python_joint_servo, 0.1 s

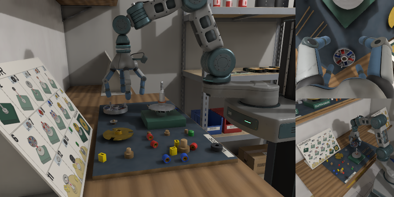R joints 30 -19 16 100 -1 64 -10, 577 -150 969, 0 1 -100, 100 1 0, 116, tips 0 -68 158, 67 0 157, 0 67 157, -67 0 157. Torso joints 573. Base. Camera 693 725 1154, -23 -94 -24, -97 24 -2
arm.servo_j([0.518, -0.329, 0.284, 1.748, -0.019, 1.115, -0.179])
arm.gripper.move(0.116)
arm.move_thumb(0.000, -0.068, 0.158)
arm.move_index(0.067, 0.000, 0.157)
arm.move_middle(0.000, 0.067, 0.157)
arm.move_ring(-0.067, 0.000, 0.157)
torso.move(0.573)
base.move(0.000, 0.000, 0.000)

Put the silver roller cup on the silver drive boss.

arm.servo_j([0.528, -0.290, 0.432, 1.617, -0.010, 1.089, -0.238])
arm.move_index(0.067, 0.000, 0.158)
arm.move_ring(-0.068, 0.000, 0.158)
